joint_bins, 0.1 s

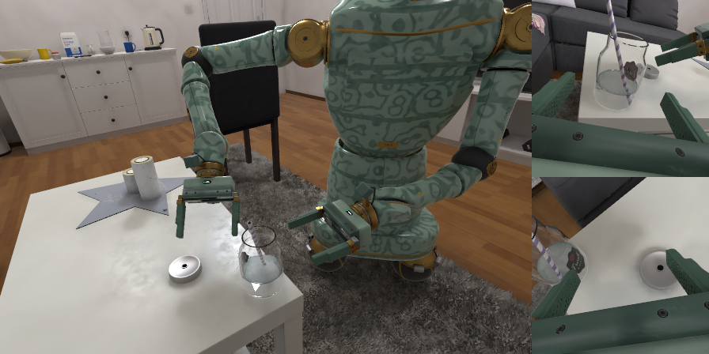R joints 48 87 -58 113 5 -20 -93, 592 -423 555, 76 15 -64, 19 -98 -1, 110. L joints 44 -6 -50 78 53 -15 141, 584 -211 550, 51 -85 -14, -86 -51 0, 110. Torso joints 14. Camera 1059 -164 944, -86 -22 -46, -21 97 -6

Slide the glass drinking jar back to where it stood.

122 129 127 130 74 127 175 255 128 128 128 128 128 128 128 255 128
